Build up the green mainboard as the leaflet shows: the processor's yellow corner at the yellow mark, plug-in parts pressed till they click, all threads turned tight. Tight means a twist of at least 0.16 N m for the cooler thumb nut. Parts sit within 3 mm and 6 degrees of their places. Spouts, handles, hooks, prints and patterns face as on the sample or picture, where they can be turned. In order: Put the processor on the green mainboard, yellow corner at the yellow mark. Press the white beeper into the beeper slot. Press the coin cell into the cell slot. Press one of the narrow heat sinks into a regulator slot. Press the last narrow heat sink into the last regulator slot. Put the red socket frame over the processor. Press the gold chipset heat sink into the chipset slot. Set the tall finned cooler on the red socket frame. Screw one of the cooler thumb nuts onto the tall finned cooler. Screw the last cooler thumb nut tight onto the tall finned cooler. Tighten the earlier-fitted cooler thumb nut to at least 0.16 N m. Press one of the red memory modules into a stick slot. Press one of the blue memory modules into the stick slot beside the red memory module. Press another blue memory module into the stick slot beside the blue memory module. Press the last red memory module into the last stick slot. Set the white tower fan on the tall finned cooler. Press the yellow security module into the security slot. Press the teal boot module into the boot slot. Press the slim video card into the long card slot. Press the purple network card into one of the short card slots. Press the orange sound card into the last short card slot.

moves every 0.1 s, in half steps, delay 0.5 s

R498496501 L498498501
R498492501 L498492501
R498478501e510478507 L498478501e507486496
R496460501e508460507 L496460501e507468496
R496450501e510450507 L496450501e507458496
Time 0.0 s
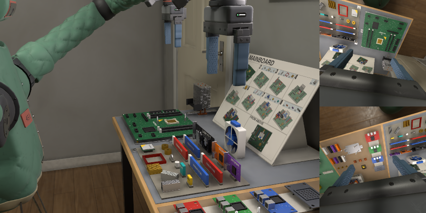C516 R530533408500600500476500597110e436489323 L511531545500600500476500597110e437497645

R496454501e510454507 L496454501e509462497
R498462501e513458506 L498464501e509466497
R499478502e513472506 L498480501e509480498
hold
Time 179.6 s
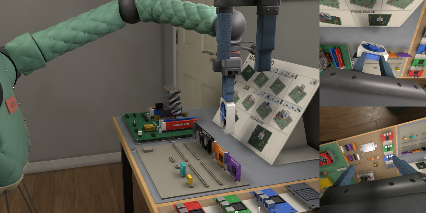C516 R530522378500600500474500597110e425493312 L549567498500600499500499400039e470499596

L460490521499538502500
L460492519500538500500
L460492519498538499500
L460492519499540502500
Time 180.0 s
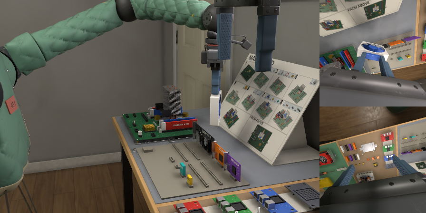C516 R530522377500600500474500597110e425494312 L541563502500600499472499404039e466497603

L462494521499540502500e494512519
L463496518499538502500
L463496518499538502500
L465496518499538502500
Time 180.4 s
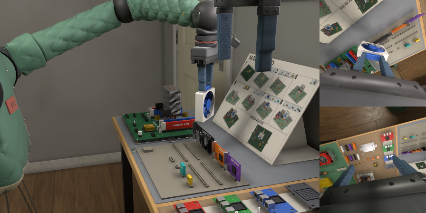C516 R530522378500600500474500597110e425494312 L533561505499600499446499416039e463499610

L465498518500538500500
L464498520500538500500
L462496519499538502500
L462496519499540502500
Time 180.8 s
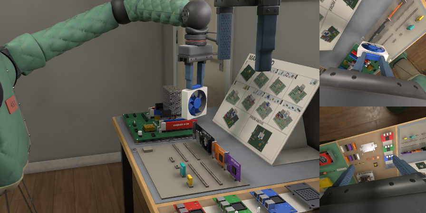C516 R530522378500600500474500597110e425494311 L525561509498600499425498434039e460500616

L465498518500538500500e493510515
L463498518502540501500
L465496518501538503500
L465498518499540502500
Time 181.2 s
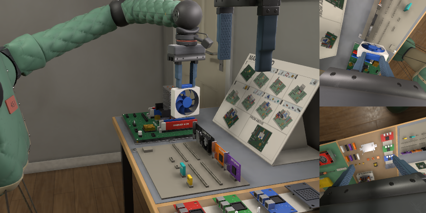C516 R530522378500600500474500597110e425494311 L518561513497600500409497458039e457503622

L464498520499538502500
L464498520500538500500
L466496523502538501500
L467496523502538501500e489508515
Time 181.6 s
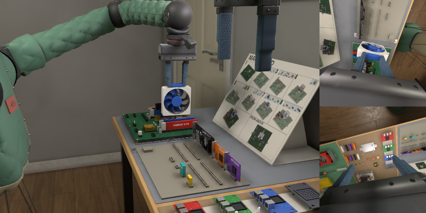C516 R530522378500600500474500597110e425494311 L511561517497600501401497485039e454504627

L470498528502540501500
L472498529500538500500
L475498534499538502500
L478496537501538503500
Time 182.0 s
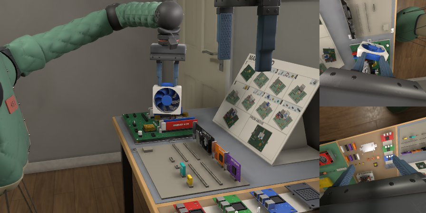C516 R530522378500600500474500597110e425494311 L504561520496600502401496514039e451508632

L481498540502538501500
L487498542502538501500
L492498544502538501500e479516525
L498498546500540500500e480518523
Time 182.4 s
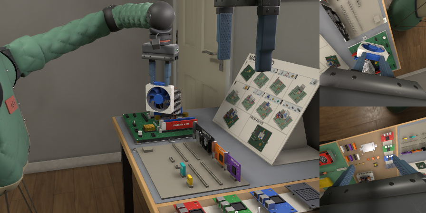C516 R530522377500600500474500597110e425494311 L498561526497600504409496541039e447509637

L502498547500540500500e480518523
L507498551502540501500
L509498551502538501500
L511498552502538501500
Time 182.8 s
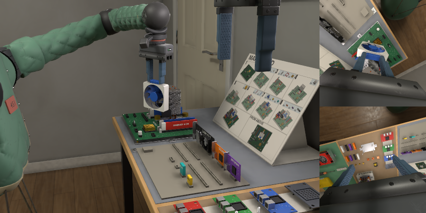C516 R530522378500600500474500597110e425494311 L496561534497600506424494565039e442513643

L510500554500536500500
L509502551500532500500
L506506540501526498500
L503510524503518499500
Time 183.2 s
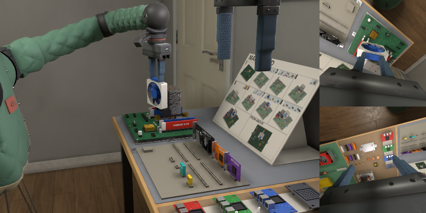C516 R530522378500600500474500597110e425494311 L497561544499600507446494584039e436516649

L501506511
L499500504500504500500
hold
hold
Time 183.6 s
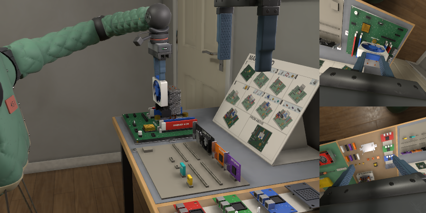C516 R530522378500600500474500597110e425494311 L499562555501600507468494595039e430521655

L503500505
L506504506e508502494
L505510504e508502494
L502512501
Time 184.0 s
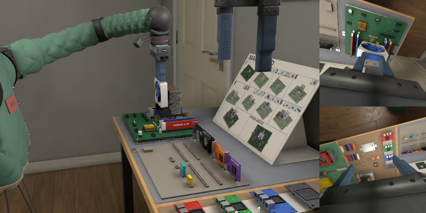C516 R530522377500600500474500597110e425494311 L500564557501600508475493596039e429522656

L499508496
L501502492
L499500497494500498500
L498500506490500499500
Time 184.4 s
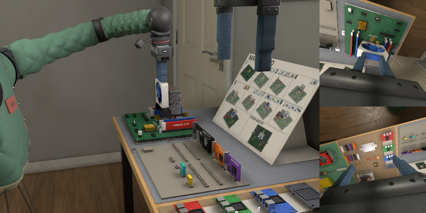C516 R530522378500600500474500597110e425494311 L501565557501600508474493596039e429523656

L498504508488500498500
L496506507490500499500
L496510505494500500500
L497514503495500503500
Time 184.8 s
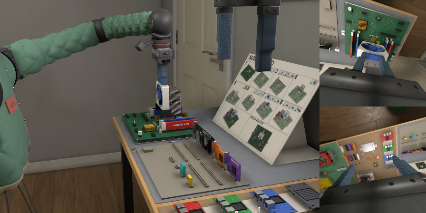C516 R530522378500600500474500597110e425494311 L501567556501600508474492596039e430523656

L497520503
L497526503
L497530501
L497538501
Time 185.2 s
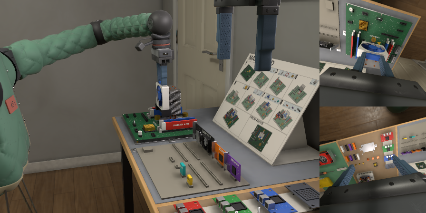C516 R530522378500600500474500597110e425494311 L501568558502600501474499597039e427526658

L496538501
L496536501499500502500
L496524501
L496510501e508502494
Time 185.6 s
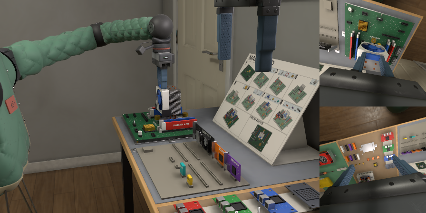C516 R530522377500600500474500597110e425494311 L501571558501600500474500597039e426528659

L494504500e506498495
L493500502
L493498502
hold
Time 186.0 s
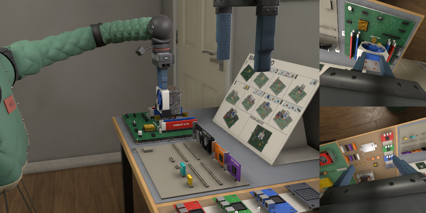C516 R530522377500600500474500597110e426494312 L502572558502600500474500597039e426529659

hold
hold
L497496501500500500500
hold
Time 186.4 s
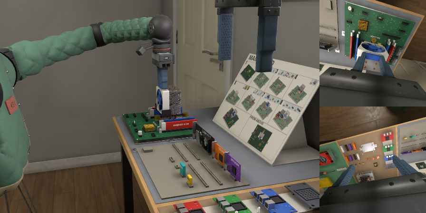C516 R530522378500600500474500597110e426494312 L502572558501600500474500597039e426528659

hold
hold
L497498501
hold
hold
hold
L497498501500500500511
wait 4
L496482499499500502500
L495456494
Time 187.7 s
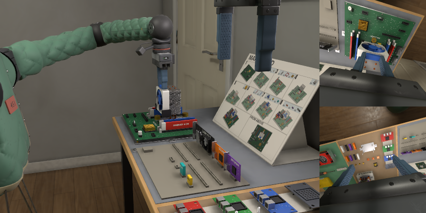C516 R530522378500600500474500597110e425494311 L502572558501600500474500597039e426528659

L500446468500492500500
L504456434500480500500
L509480406500472500500e574474440
L514504397500466500500e578478432
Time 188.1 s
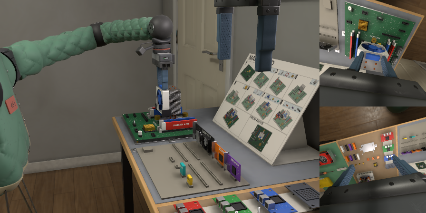C516 R530522378500600500474500597110e425494311 L502572558501600500474500597050e426528659

L512520395500462500500e579486429
L511528399498460499500e575494429
L511528407498462499500
L508528408498460499500
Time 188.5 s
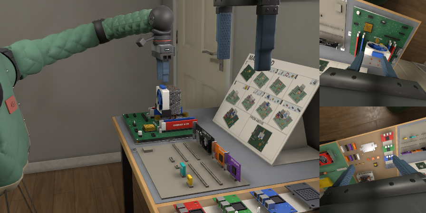C516 R530521378500600500474500597110e425494311 L502563551500600500468500595050e432523654

L510528411498460499500
L510526417500462500500
L510526415501462498500e555496427
L508524416499462497500
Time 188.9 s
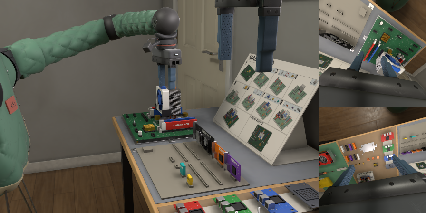C516 R530522377500600500474500597110e425494312 L505566530500600500444500583050e446519641

L507524418498462499500
L508526416498460499500
L510526415500460500500
L510524415500460500500
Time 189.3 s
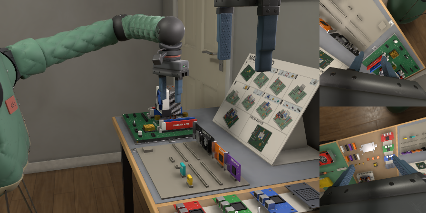C516 R530522378500600500474500597110e425494312 L508573511499600500423499564050e459519627

L510526415499462497500e542506415
L509526413499462497500e539506412
L509528406498462499500e539510405
L512530403498462499500
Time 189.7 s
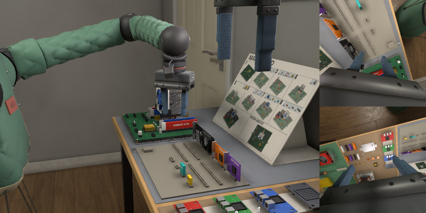C516 R530522377500600500474500597110e425494312 L510579493500600500408500540050e469518612

L512532397498462499500
L512532395500464500500
L509530413501472498500
L506530435499478497500
